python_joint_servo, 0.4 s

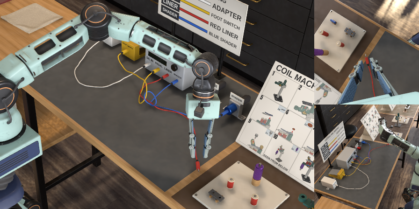R joints 3 70 -70 74 50 71 66, 461 -422 65, -18 -19 -97, -73 68 0, 26. Torso joints 371. Base. Camera -510 -1113 1175, 58 53 -62, 70 -72 5
arm.servo_j([0.060, 1.219, -1.216, 1.294, 0.879, 1.234, 1.152])
arm.gripper.move(0.026)
torso.move(0.371)
base.move(0.000, 0.000, 0.000)

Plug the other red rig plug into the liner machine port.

arm.servo_j([0.064, 1.253, -1.217, 1.287, 0.907, 1.228, 1.160])
